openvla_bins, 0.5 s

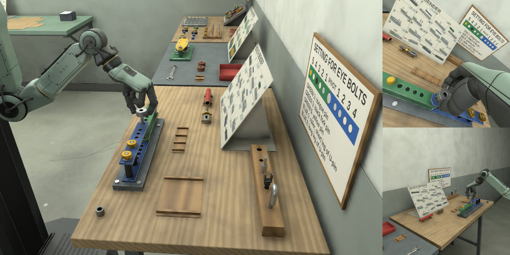R -171 -60 1055, 1 86 50, 97 12 -23, 30, tips 19 32 149, 31 82 150, 7 81 149, -13 52 67. Base. Camera 626, -1 -86 -50

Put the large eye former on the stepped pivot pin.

128 136 133 132 128 129 34 128 128 128 128 128 128 128 128 128 128 128 128 128 128 128
